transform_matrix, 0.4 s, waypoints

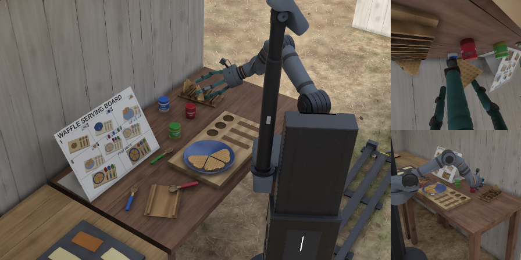R 569 430 115, -5 88 -46, -80 -31 -51, 82. Base. Camera -1511 322 1468, 79 5 -61, 7 -100 0
matrix: 0.595 -0.802 -0.048 0.569 -0.348 -0.311 0.884 0.430 -0.724 -0.510 -0.464 0.115; gripper: 0.082
base: 0.000 0.000 0.000

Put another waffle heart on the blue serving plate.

matrix: 0.378 -0.881 -0.286 0.447 -0.640 -0.472 0.607 0.403 -0.669 -0.046 -0.742 0.108
base: 0.000 0.000 -0.001
